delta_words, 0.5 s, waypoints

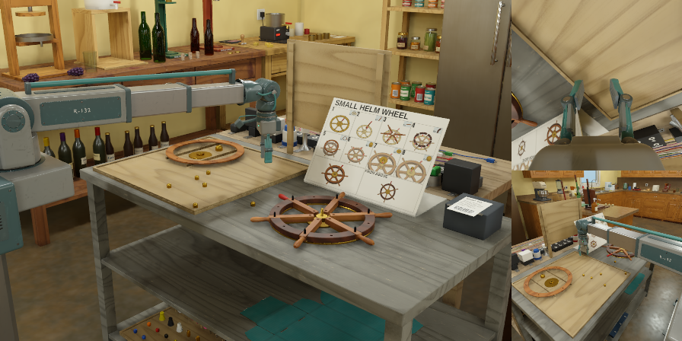R 34 626 1908, 1 100 0, -20 0 98, 44. Camera 703, 0 33 94, 100 0 0

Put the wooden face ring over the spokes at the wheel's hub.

R left 124 down 11 away 135 ccw 32
